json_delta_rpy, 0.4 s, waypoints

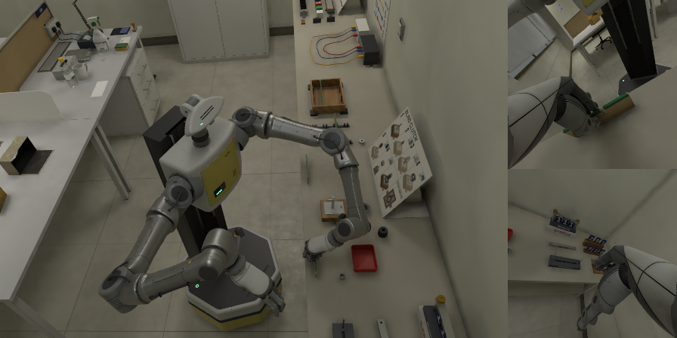R 560 -381 341, 0 0 -100, 100 0 0, 104, tips 9 -10 133, 25 112 135, 7 113 135, -11 113 131. L 549 -32 39, -6 -4 -100, 82 57 -7, 1, tips 17 -41 134, 26 -57 136, 6 -59 135, -11 -43 68. Base. Camera 935 -782 1445, -44 53 -72, 83 54 -11

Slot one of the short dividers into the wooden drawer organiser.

{"left": {"position": {"x": -0.2, "y": 0.0, "z": 38.9}, "grip": 0.00, "thumb": {"thumb_x": 0.6, "thumb_y": -10.2, "thumb_z": -3.5}, "index": {"index_x": -1.5, "index_y": 5.6, "index_z": -2.1}, "middle": {"middle_x": -0.4, "middle_y": 4.5, "middle_z": -1.9}, "ring": {"ring_x": 0.0, "ring_y": -0.5, "ring_z": -4.9}}, "base": {"forward": 0.0, "left": 0.1, "turn_left": 0.0}}
